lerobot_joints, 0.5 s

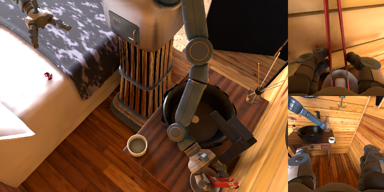R joints 30 51 4 105 62 60 -71, 468 -125 352, 21 94 -27, 98 -20 6, 115, tips 0 -72 116, 15 70 117, -15 70 117. L joints 63 104 56 37 -15 -62 37, 483 692 145, 27 95 -15, 96 -28 -5, 35, tips 0 33 116, 14 -24 118, -16 -25 117. Torso joints 468. Camera 742 565 978, -39 -31 -87, -62 79 0
{"right_j1.pos": 29.8, "right_j2.pos": 51.4, "right_j3.pos": 4.1, "right_j4.pos": 105.1, "right_j5.pos": 61.7, "right_j6.pos": 60.3, "right_j7.pos": -71.2, "right_grip.pos": 100, "right_thumb_x.pos": 0.0, "right_thumb_y.pos": -71.6, "right_thumb_z.pos": 115.8, "right_index_x.pos": 15.3, "right_index_y.pos": 70.4, "right_index_z.pos": 117.4, "right_middle_x.pos": -15.3, "right_middle_y.pos": 70.4, "right_middle_z.pos": 117.4, "left_j1.pos": 62.9, "left_j2.pos": 104.2, "left_j3.pos": 55.7, "left_j4.pos": 37.0, "left_j5.pos": -15.4, "left_j6.pos": -61.5, "left_j7.pos": 36.5, "left_grip.pos": 30, "left_thumb_x.pos": 0.0, "left_thumb_y.pos": 32.9, "left_thumb_z.pos": 115.9, "left_index_x.pos": 14.1, "left_index_y.pos": -24.0, "left_index_z.pos": 118.2, "left_middle_x.pos": -16.2, "left_middle_y.pos": -25.2, "left_middle_z.pos": 117.4, "t1.pos": 468.4}

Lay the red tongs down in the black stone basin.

{"right_j1.pos": 29.8, "right_j2.pos": 51.4, "right_j3.pos": 4.1, "right_j4.pos": 105.1, "right_j5.pos": 61.7, "right_j6.pos": 60.3, "right_j7.pos": -71.2, "right_grip.pos": 100, "right_thumb_x.pos": 0.0, "right_thumb_y.pos": -71.6, "right_thumb_z.pos": 115.8, "right_index_x.pos": 15.3, "right_index_y.pos": 70.4, "right_index_z.pos": 117.4, "right_middle_x.pos": -15.3, "right_middle_y.pos": 70.4, "right_middle_z.pos": 117.4, "left_j1.pos": 67.6, "left_j2.pos": 100.3, "left_j3.pos": 58.6, "left_j4.pos": 48.6, "left_j5.pos": -15.6, "left_j6.pos": -66.2, "left_j7.pos": 31.5, "left_grip.pos": 27, "left_thumb_x.pos": 0.0, "left_thumb_y.pos": 31.0, "left_thumb_z.pos": 115.0, "left_index_x.pos": 14.8, "left_index_y.pos": -22.2, "left_index_z.pos": 117.5, "left_middle_x.pos": -16.0, "left_middle_y.pos": -23.1, "left_middle_z.pos": 116.7, "t1.pos": 468.5}
